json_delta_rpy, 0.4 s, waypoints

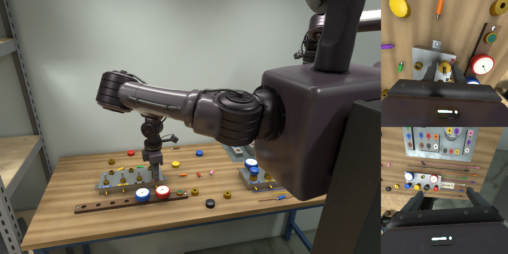R 405 -314 344, 0 0 -100, 0 -100 0, 110. L 496 310 51, 0 0 -100, -100 6 0, 39. Base. Camera -369 511 673, 84 -34 -42, -38 -93 1

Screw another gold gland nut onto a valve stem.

{"right": {"position": {"x": -0.2, "y": 0.0, "z": 0.1}, "rotation": {"roll": 0.0, "pitch": -0.1, "yaw": 0.0}}, "left": {"position": {"x": 0.1, "y": 0.3, "z": 7.7}, "rotation": {"roll": 0.0, "pitch": -0.1, "yaw": -0.4}}, "base": {"forward": -0.1, "left": -0.3, "turn_left": 0.0}}
